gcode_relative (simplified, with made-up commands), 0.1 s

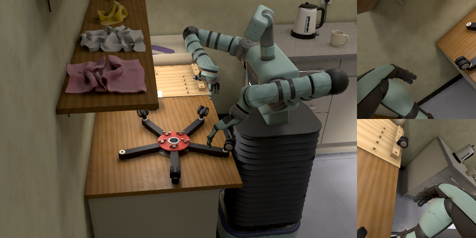R 259 -171 146, 0 4 -100, -56 -83 -3, 61, tips 13 3 104, 20 76 105, 5 76 105. L 361 470 310, 0 0 -100, -98 -18 0, 81, tips 13 10 103, 18 -89 104, 3 -90 105. Base. Camera 649 1575 1123, -10 -84 -54, -99 12 0

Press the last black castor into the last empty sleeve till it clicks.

T1 G91 G1 X0.0 Y0.0 Z0.0 A0.0 B0.0 C0.0 S60.7
M100 (base) 0.6 -32.0 0.0
